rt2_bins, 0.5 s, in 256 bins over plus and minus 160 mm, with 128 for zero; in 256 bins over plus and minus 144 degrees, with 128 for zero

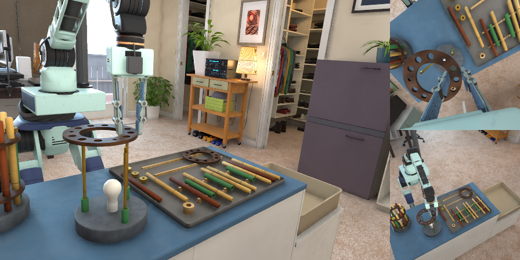R 645 -30 958, 1 0 -100, 27 96 1, 33. Base. Camera 1232 -363 1131, -71 66 -25, 67 74 7

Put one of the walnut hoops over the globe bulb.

0 129 145 122 128 128 128 255 128 128 128
